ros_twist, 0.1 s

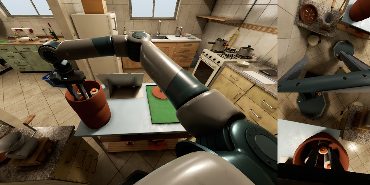R 616 55 295, 0 0 -100, 44 90 0, 36. L 366 484 500, 0 0 -100, 0 -100 0, 128. Base. Head -31 43. Camera 126 -39 688, 63 -38 -68, -51 -86 0

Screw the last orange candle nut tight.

right_twist: {linear: {x: 0.000, y: 0.000, z: 0.000}, angular: {x: 0.00, y: 0.01, z: 1.03}}
right_gripper: {position: 0.036}
left_twist: {linear: {x: 0.000, y: 0.000, z: 0.000}, angular: {x: 0.00, y: 0.00, z: 0.00}}
left_gripper: {position: 0.128}
cmd_vel: {linear: {x: 0.000, y: 0.000}, angular: {z: 0.00}}
head: {pan: 0.00, tilt: 0.00}
